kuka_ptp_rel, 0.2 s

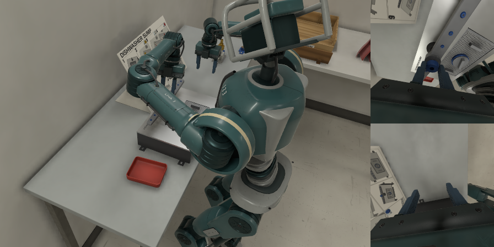R joints 81 75 -80 113 -91 93 -62, 397 -356 131, 0 0 -100, -98 -17 0, 68. L joints 98 -8 -95 70 -78 106 -170, 408 -57 165, -12 32 -94, -93 -37 0, 31. Torso joints 412. Base. Camera -138 725 913, 36 -62 -69, -84 -55 6

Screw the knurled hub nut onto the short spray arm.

L: PTP_REL {A1 -0.17, A2 0.03, A3 0.13, A4 -0.39, A5 0.27, A6 0.15, A7 -0.20}
L: GRIP(45.6)
